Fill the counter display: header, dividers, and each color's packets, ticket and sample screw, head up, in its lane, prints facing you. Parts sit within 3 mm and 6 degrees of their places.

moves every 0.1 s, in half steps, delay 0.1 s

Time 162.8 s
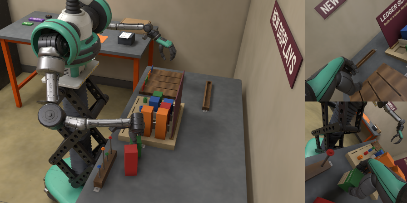C535 R487741509510599501481501598047t516515624i521577625m504577625r487576621l473574609e409688481 L530714673522597489412525541028t515475624i521432625m504432625r488431622l472429610e416677703

R490402529
R485406544
R480422564
R474438579
R472454593
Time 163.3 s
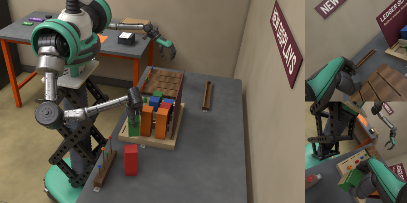C535 R484718521511599501481501598047t516515624i521577625m504577625r487576621l473574609e408685477 L530714673522597489412525541028t515475624i521432625m504432625r488431622l472429610e416677703

R475468599
R490478602
R504480605
R523480603
R536482598e576526562
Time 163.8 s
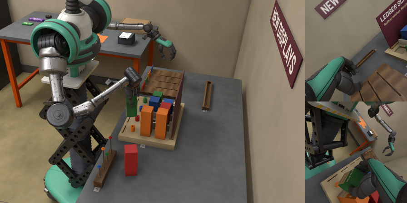C535 R481710548510599501481501598047t516515624i521577625m504577625r487576621l473574609e416690483 L530713673522597489412525541028t515475624i521432625m504432625r488431622l472429610e416677703

R550482594501502498500
R558484591499506497500
R565486586499512497500
R569486581498516495500
R573488578498518495500
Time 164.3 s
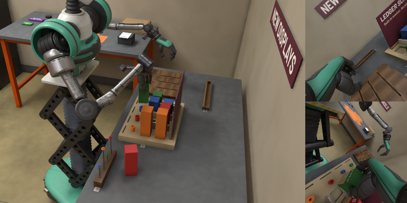C535 R496706572511599499487502599047t516515624i521577625m504577625r487576621l473574609e437693500 L530714673522597489412525541028t515475624i521432625m504432625r488431622l472429610e416677703

R575490577496520494500
R578496577497522492500e559470552
R579506575497522492500e554466549
R576520571496520494500
R573534569496520494500
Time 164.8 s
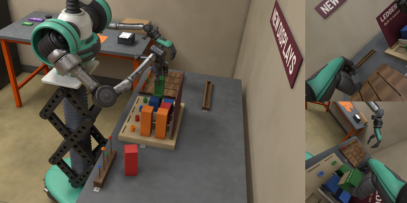C535 R516706593515599492506507600047t516515624i521577625m504577625r487576621l473574609e454687516 L530714673522597489412525541028t515475624i521432625m504432625r488431622l472429610e416677703

R564554561496520494500
R553572551498516495500e520484541
R538588537500512496500e519478516
R526592520499508497500e515480505
R514578507e509486500
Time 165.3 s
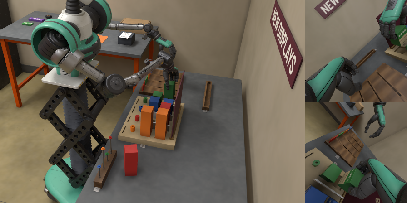C535 R530724607516598487520510598047t516515624i521577625m504577625r487576621l473574609e461681530 L530714673522597489412525540028t515475624i521432625m504432625r488431622l472429610e416677703

R506558501e504494497
R502532496e500498496
hold
R499500497
hold
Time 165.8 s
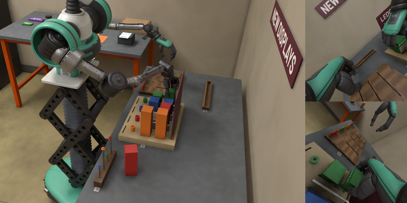C535 R532734607517598487521510597047t516515624i521577625m504577625r487576621l473574609e463679530 L530714673522597489412525541028t515475624i521432625m504432625r488431622l472429610e416677703

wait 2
R499500497500498500500t499522496
R500504496500496500500
R500506491499492502500e504494496
R500504491499492502500e506490496
R501506494500494500500e504492497
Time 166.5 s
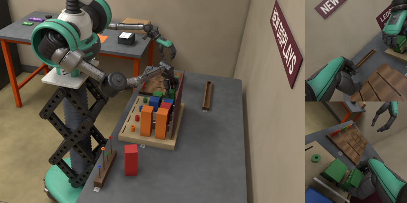C535 R532736606517598487517510598047t515515624i521577625m504577625r487576621l473574609e463679530 L530714673522597489412525541028t515475624i521432625m504432625r488431622l472429610e416677703

R501508498e503494499
R497508501e504496500
R495502506e504496500
R493500510e504494500
R496500504503500504500t502522496i499487498m500493498r501497500e503496499
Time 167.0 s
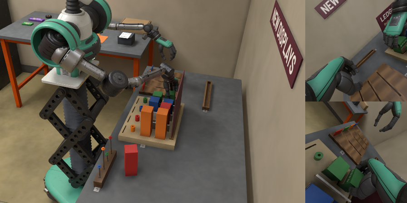C535 R531738606517598488515510598047t514515624i521577625m504577625r487576621l473574609e464677529 L530714673522597489412525541028t515475624i521432625m504432625r488431622l472429610e416677703

R500502496508500506500e501498494
R506502492514500507500
R507504490516500508500
R504506491512502508500
R503506495
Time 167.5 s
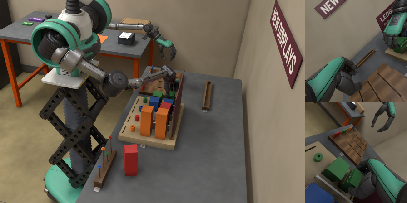C535 R532739605512599496515503599047t515515624i520577625m504576625r488576622l473574609e464677528 L530714673522597489412525541028t515475624i521432625m504432625r488431622l472429610e416677703

R503508499502500501500
R503510499
R502510496
hold
R501502498
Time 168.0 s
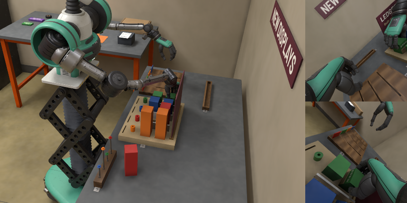C535 R532741604510599498515501599047t515515624i520577625m504576625r488576622l473574609e463678530 L530714673522597489412525541028t515475624i521432625m504432625r488431622l472429610e416677703

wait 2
Rt500515498i500492499m500496499r500498500
Rt500503500i500498500m500499500r500499500
R501498498t500499500i500501500m500501500r500501500l500501500
Rt500499500i500501500m500501500r500502500l500502500
Rt500499500i500502500m500502500r500503500l500503500
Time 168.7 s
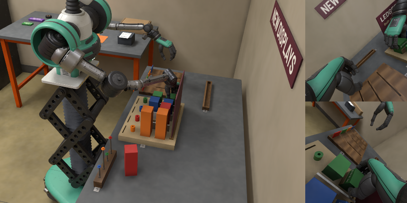C535 R533741604510599498515501599050t516513625i521579626m504578625r488576622l473574609e463678530 L530714673522597489412525541028t515475624i521432625m504432625r488431622l472429610e416677703

Rt500498500i500502500m500503500r500503500l500503500
Rt500494500i500507500m500507500r500509500l500510500
Rt499494500i500507500m500507500r500509500l500512500
Rt499496500m500506500
Rt499500500i500501500m500502501r500502500
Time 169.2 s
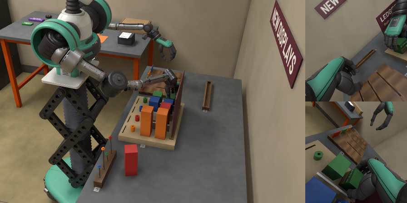C535 R533741604510599498515501599063t515507625i521586626m504585625r488586622l472587610e463678529 L530714673522597489412525541028t515475624i521432625m504432625r488431622l472429610e416677703

R497486501t500498500i500503500m500503501r500503500l500503499
R498466499m500502500
R496442489
R490422475e508476448
R477420453500502500500
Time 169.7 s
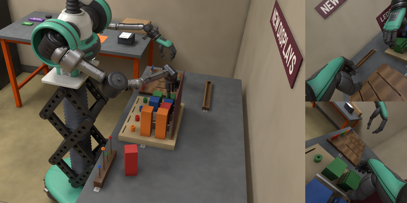C535 R532732603510599498515500599069t515505625i521589626m504588625r488589622l472591609e464677526 L530714673522597489412525541028t515475624i521432625m504432625r488431622l472429610e416677703

R465432431499506502500
R458446417499514502500
R455454411499520502500
R455462406501526503500
R456470404501528503500
